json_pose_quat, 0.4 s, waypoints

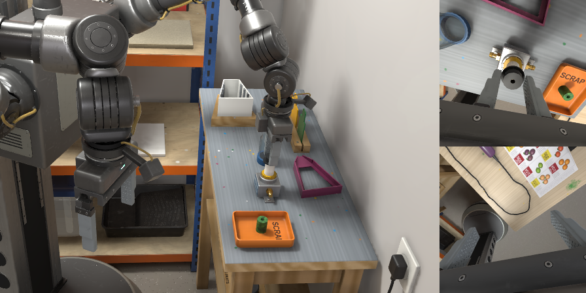R 451 -451 292, 0 0 -100, 0 -100 0, 110. L 573 101 106, 0 0 -100, 52 -85 0, 34. Base. Camera 829 -1091 926, -26 79 -55, 93 35 7
{"right": {"position": [0.451, -0.451, 0.292], "rotation": [0.000, -1.000, 0.000, 0.000], "gripper": 0.110}, "left": {"position": [0.573, 0.101, 0.106], "rotation": [0.000, 0.962, 0.272, 0.000], "gripper": 0.034}, "base": [0.000, 0.000, 0.000]}

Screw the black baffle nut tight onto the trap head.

{"right": {"position": [0.452, -0.451, 0.292]}, "left": {"rotation": [0.000, 0.926, 0.376, -0.001], "gripper": 0.038}}
